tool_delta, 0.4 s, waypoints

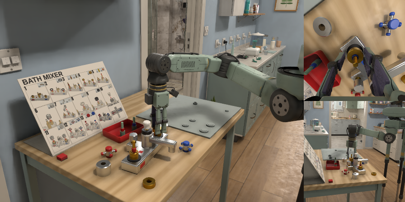R 23 421 881, 0 100 0, 42 0 -91, 46. Base. Camera 495, 0 34 94, 100 0 0

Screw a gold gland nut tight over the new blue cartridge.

R500500500500501401500 B500500500
